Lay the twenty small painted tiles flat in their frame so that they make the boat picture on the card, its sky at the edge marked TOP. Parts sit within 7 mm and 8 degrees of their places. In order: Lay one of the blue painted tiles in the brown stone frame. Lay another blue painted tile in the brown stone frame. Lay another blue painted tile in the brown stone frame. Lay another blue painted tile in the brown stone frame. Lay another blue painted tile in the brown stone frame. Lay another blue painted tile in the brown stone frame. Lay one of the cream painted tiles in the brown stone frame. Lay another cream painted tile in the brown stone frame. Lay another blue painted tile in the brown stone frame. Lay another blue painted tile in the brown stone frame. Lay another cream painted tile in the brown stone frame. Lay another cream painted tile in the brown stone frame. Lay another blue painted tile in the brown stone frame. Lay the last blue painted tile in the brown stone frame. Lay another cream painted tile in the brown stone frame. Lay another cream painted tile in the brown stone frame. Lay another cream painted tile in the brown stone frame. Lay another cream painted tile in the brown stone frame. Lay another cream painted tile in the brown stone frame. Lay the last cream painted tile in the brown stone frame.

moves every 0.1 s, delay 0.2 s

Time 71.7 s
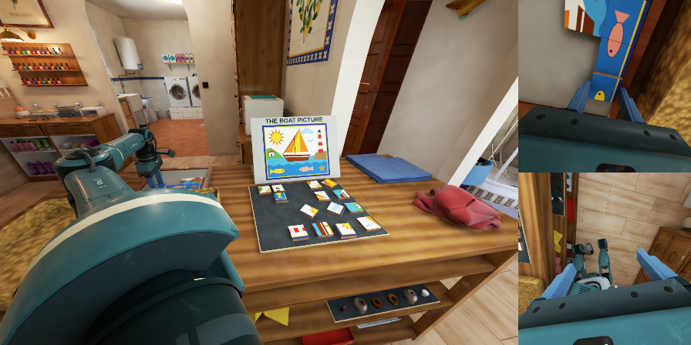C530 R596513227500600499554499416110e576483159 L392605400500600500510500401049e411544328 E557530

hold
L503500499
hold
L503500499
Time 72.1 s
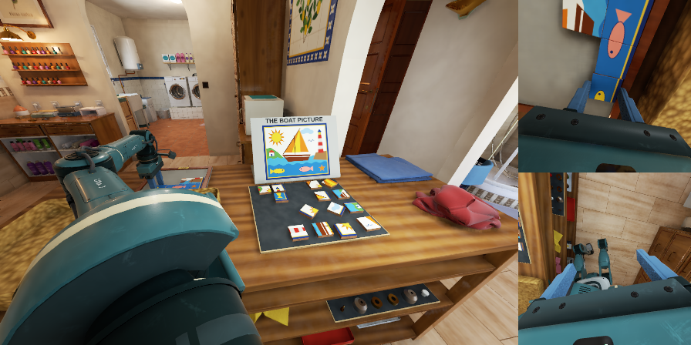C530 R596513227500600499554499416110e576483159 L392606400499600500510500400049e411544327 E557530

L503500499
hold
hold
hold
L500500500500500500500
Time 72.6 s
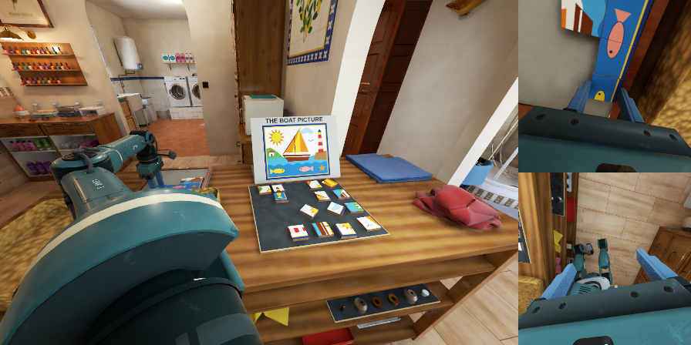C530 R596513227500600499554499416110e576483159 L392606399498600500510500400049e410544327 E557530

hold
hold
hold
L500500500
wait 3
L500500500500500500510
L500500500500500500509
hold
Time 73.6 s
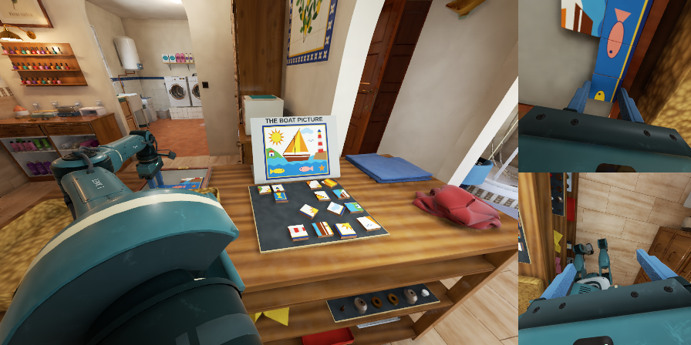C530 R596513227500600499554499416110e576483159 L392606399499600500510500400051e410544327 E557530

hold
L500499500
L502494499
L504487499500500499500
L508478497
